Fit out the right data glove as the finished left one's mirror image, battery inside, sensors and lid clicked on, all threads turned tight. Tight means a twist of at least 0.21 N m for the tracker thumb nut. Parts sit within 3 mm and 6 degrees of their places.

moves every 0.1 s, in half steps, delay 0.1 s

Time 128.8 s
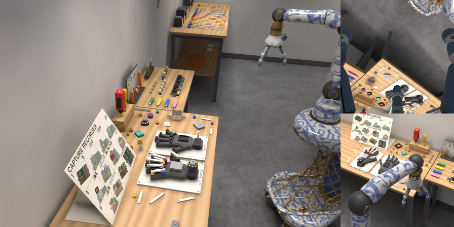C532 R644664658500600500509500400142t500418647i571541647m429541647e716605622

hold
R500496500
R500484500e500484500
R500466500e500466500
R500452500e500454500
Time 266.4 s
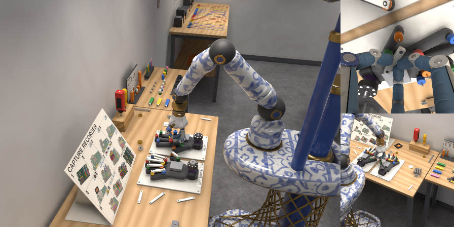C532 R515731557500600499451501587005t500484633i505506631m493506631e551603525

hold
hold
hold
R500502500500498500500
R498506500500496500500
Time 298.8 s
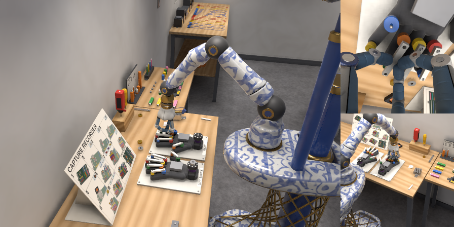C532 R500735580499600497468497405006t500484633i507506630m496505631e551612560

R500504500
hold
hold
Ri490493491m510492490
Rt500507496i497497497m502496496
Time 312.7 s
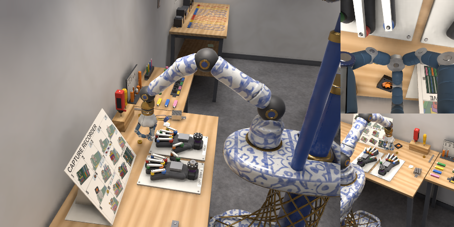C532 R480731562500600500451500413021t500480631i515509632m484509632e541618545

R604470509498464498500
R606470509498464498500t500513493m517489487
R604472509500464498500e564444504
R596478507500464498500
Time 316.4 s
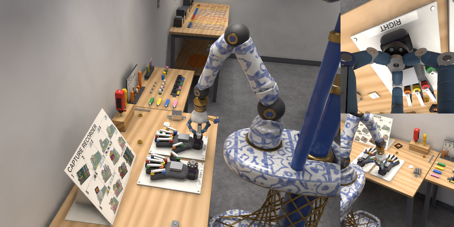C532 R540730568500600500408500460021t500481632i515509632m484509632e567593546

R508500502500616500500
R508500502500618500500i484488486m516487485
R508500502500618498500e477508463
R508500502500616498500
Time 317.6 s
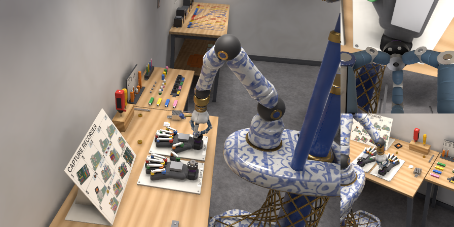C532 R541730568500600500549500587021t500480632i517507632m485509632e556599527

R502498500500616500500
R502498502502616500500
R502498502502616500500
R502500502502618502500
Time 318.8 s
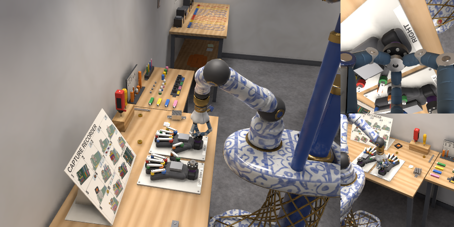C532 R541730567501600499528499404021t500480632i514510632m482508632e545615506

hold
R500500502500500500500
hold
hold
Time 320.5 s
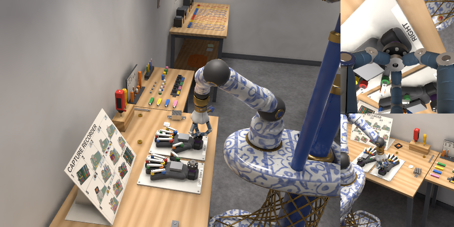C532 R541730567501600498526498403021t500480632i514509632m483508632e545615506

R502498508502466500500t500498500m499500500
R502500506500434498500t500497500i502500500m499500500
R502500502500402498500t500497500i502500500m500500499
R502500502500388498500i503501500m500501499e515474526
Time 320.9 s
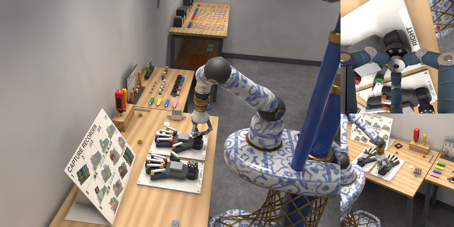C532 R541730568500600500550500413026t500478632i516510633m480509633e546613508

R502500500500384498500
R500500500498384500500m501501499e515476530
R500500500498384500500i501501500
R500500500498386498500i502501500m500501500
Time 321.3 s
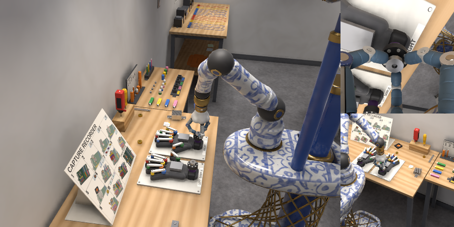C532 R541730568500600500597500477029t500476632i518511633m480510632e549608514

R500498500500386498500
R500498500500386498500
R500500498500384500500
R500500500498384500500
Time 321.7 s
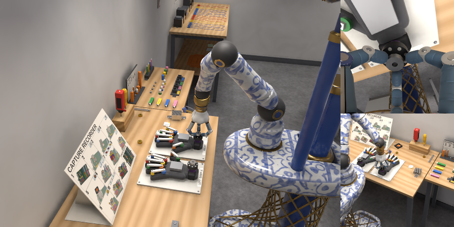C532 R541730568500600500583500556031t500475633i520511633m480511632e553602521

R500500500498386498500e517482534
R498500500500386498500
R500500498500386498500m500501500
R500498500498386500500
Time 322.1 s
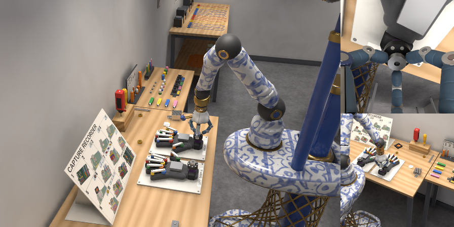C532 R541730568500600500515500599031t500476632i520512633m480511632e557598528

R500500500498386500500
R500500500500384498500e517490530
R500500498500384498500
R500500498498386498500
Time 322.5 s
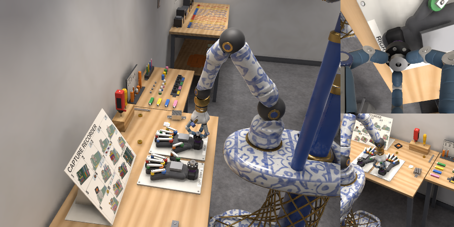C532 R541730568500600500437500578031t500476632i520512633m480512632e561596536

R500500500498386500500
R498498500500386500500
R500498498500386500500e515496524
R500500500500386498500
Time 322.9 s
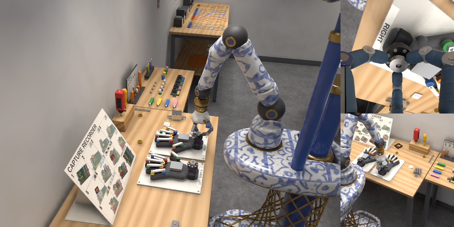C532 R541730568500600500400500506031t500476632i520512633m480512632e565594542

R500500500500386498500
R500500500498386500500
R500500498498386500500
R498500498500386500500
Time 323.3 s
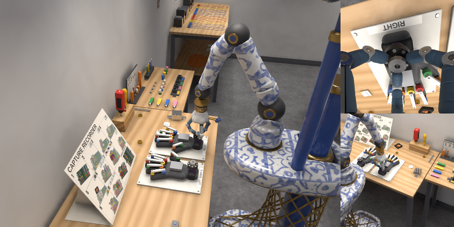C532 R541730568500600500427500431031t500476632i520512633m480512632e568593548

R498500498500386500500
R500500498500386500500
R500500500500386500500t500503500i497499500m502499500e515500520
R500500498500386500500t500505500i495497500m504498500
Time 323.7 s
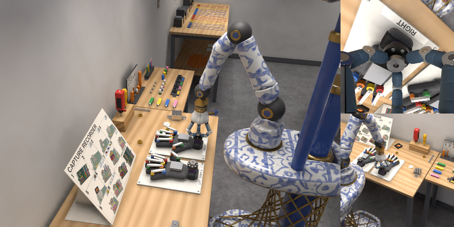C532 R541730568500600500502500400031t500476632i520512633m480512632e571593554

R500498498500386500500
R502500498500386500500t500499500i496497500m504498500
R500500496500394500500i500500499m504498500e521506539
R498500496500430500500m504498500
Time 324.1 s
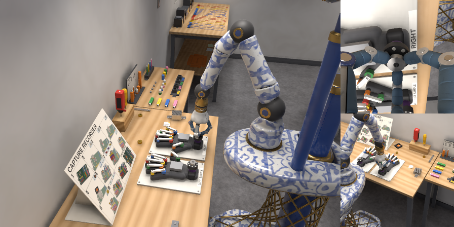C532 R541730568500600500574500433025t500478633i517510633m483510632e575594559

Rm504498500
R500500500t500501500i499498499m500499500
Rt500507497i491494495m506496495
R500500502498508500500t500512493i484490489m513492489
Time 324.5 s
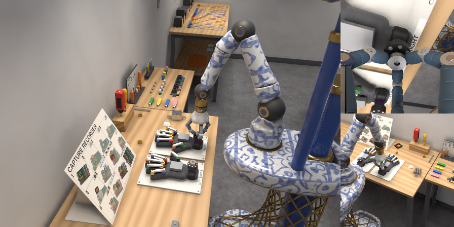C532 R541730568500600500591500459024t500477633i518511633m486508633e577594562

R500500500498544500500t500515491i480488485m518490485
R500500500500584500500
R500498502502606500500t500512494i483490488m515492489
R502498502500612500500t500513492i482489486m517492487
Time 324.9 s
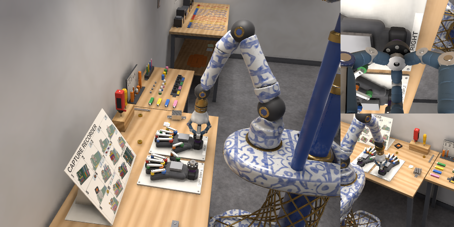C532 R541730568500600500575500434020t500480632i516510632m487506631e575594561

R504498502500612500500
R504498502500612500500
R506498502500612500500
R506498502498612500500
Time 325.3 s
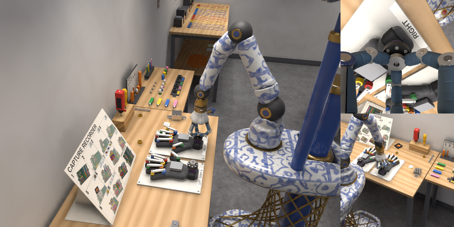C532 R540730568500600500506500400020t500480632i515510632m486506631e572594555

R508498500498612500500
R508498500500612500500
R508498498500612498500
R508498498500612500500i484487486m519493486
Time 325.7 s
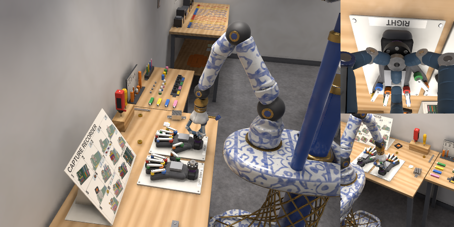C532 R540730568499600500432500426020t500480631i515511632m486506631e569594551

R510498498500612500500
R510498496500612500500e485502466
R508498496500610500500e483504464
R508498496500610500500
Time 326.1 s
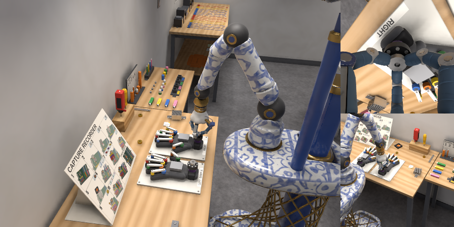C532 R540730569500600500400500497020t500481631i516511632m486508631e566594545

R506498494500612500500
R506498494500612500500
R504498494500612502500
R504498496500610502500
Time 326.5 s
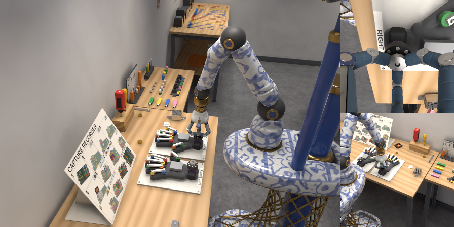C532 R541731569500600500428500570020t500481631i516511632m487508631e562595539

R504498496500610500500
R502498496500612500500
R500498496502612500500
R500498498502610500500
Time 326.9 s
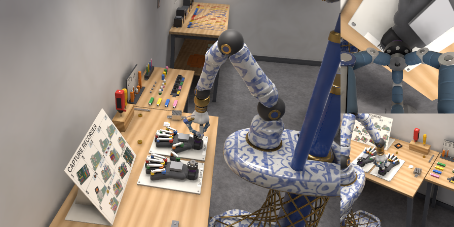C532 R541731568500600500499500600020t500481631i517511632m487508631e559597533

R500498498500610502500
R500498500500612502500t500511493i481488485m518493487e479518459
R500498502502612502500
R500498502502610500500
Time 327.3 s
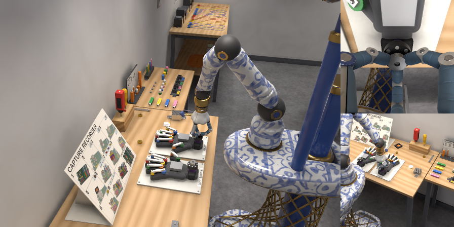C532 R541731568500600499571501570020t500480631i517510632m488508631e555600525

R500498504500612500500
R500498504500612502500
R500496506502612502500
R502496506502610500500
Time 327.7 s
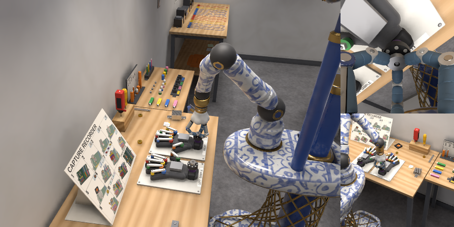C532 R541731567500600500600500498020t500480631i516510632m487508631e551605517

R504498508502612500500
R504498508500612502500
R506496508500612502500e483528472
R506496508500604500500
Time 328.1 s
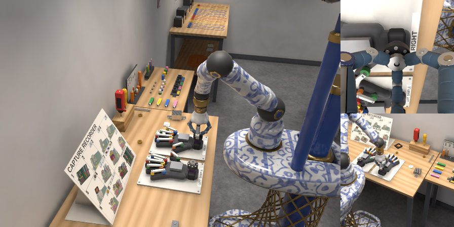C532 R540731567500600500569500428020t500480632i516510632m487508631e547610511

R508498506500568500500
hold
hold
hold
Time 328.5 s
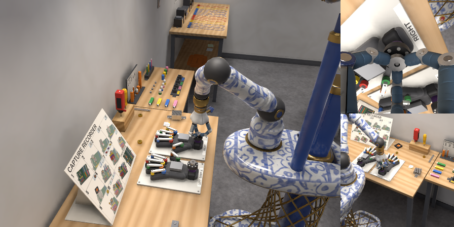C532 R540731567500600500526500403020t500481632i515511632m486508632e545614507

R502498500500500500500
hold
hold
hold
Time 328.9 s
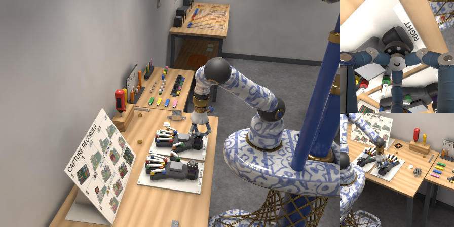C532 R540731567500600500525500403020t500480632i516511632m487508631e545614507

R500500500500500500500
hold
hold
hold
R506498504500496500500t500509495i486491490m513495492
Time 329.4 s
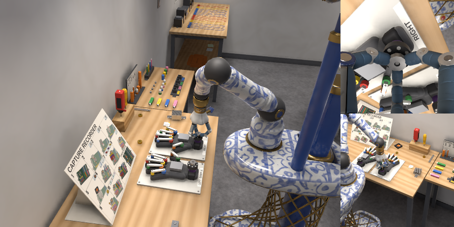C532 R540731567500600500525500403020t500480632i516510632m487507631e545614507

R510496506500492498500t500503499i495497498m504498498
R510496506500482498500t500499500i501500500m501500500
R508498506500466498500t500499499m501500499
R508500504500434500500t500498499i503500499m501501498
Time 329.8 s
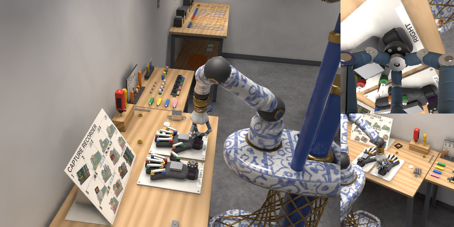C532 R540731567500600500534500406023t500479632i516511633m484508633e546613508

R506500502500406500500t500497500i503501500m502501499
R504500502500392498500t500496500m502501498e515476524
R502500502500388498500m502501498
R500500500500388498500t500499500
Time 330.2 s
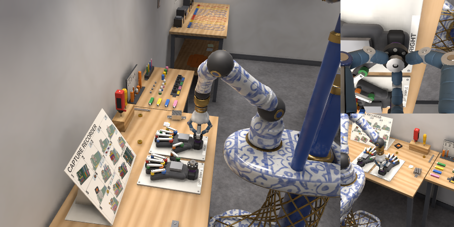C532 R541731568500600500584500446029t500476632i519512632m482510632e548609512

R502500500498390498500t500501500m502500499
R502500500498390498500e515478532
R500500500498390500500
R500498500500390500500m500500501
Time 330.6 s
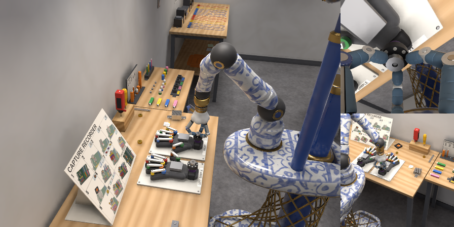C532 R541731568500600500597500523028t500476632i519512632m484510631e551604519

R500498500500390500500
R500500500500390498500t500501500m499500500
R500500500500390498500i501500500m497501500
R498500500498390498500m496502500e517486530
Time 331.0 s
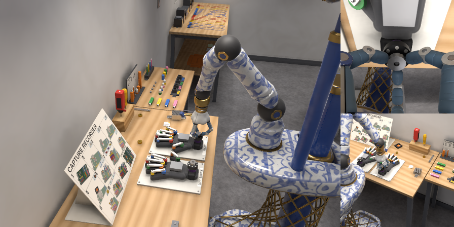C532 R541731568500600500553499585028t500476632i519512632m484510632e556600526

R500498500498390498500t500500501m497502501
R500500500498390500500m498501501
R500500498498390500500
R500500500500390500500
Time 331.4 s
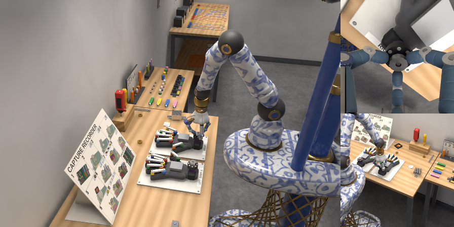C532 R541731568500600500476500597031t500477633i520512632m480512632e560597533

R498500500500390498500
R500500500500392498500
R500500500498390500500
R500498498498390500500e515494526
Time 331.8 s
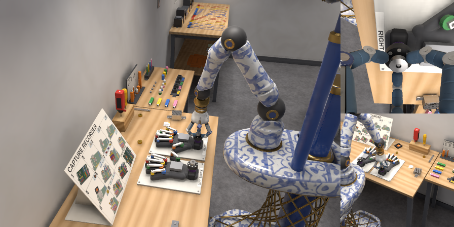C532 R541731568500600500414500551031t500476633i521512633m480512632e563595540

R500498500500390500500
R498500498500392500500
R500500500500392498500
R500500500500390498500
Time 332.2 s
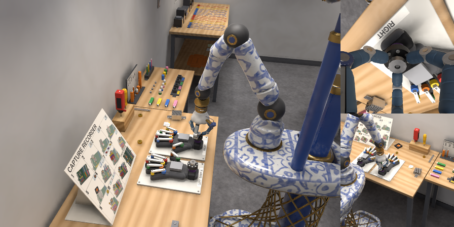C532 R541731568500600500403500475031t500477633i521512633m480512632e566594545

R500500498500390500500
R500500498500390500500
R500500500500392500500
R498500500500392500500
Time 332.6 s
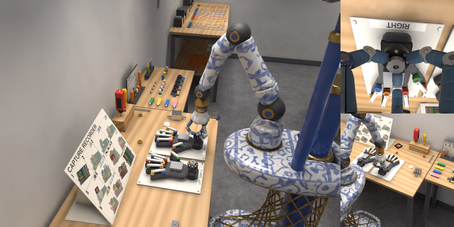C532 R541731568500600500450500413031t500477633i521512633m480512632e569594551

R498500500498390500500
R500498498500390500500e513502522
R502498498500392500500t500503500i498498500m502499500
R502500498500392500500t500505500i496497500m504497500
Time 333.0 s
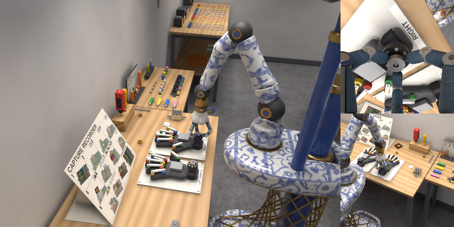C532 R541730568500600500526500404031t500477633i521512633m480512632e573594556

R500500500500390500500t500501500
R500500498500390500500t500500499i496498500m504497500
R500500496500398500500i496498500m504498500
R500500498500436500500i500499500m504498500
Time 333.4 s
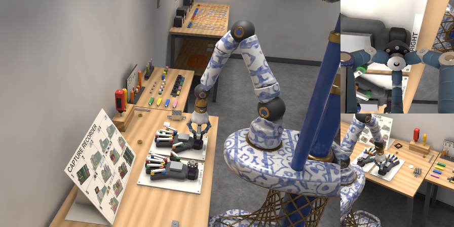C532 R541730568500600500587500450025t500477633i517511633m484509633e576595562

R498500500498474500500i501499499m504498500
Rm505498500
Rt500506497i492493495m506497496
R500500500500510500500t500512494i484489490m513492489
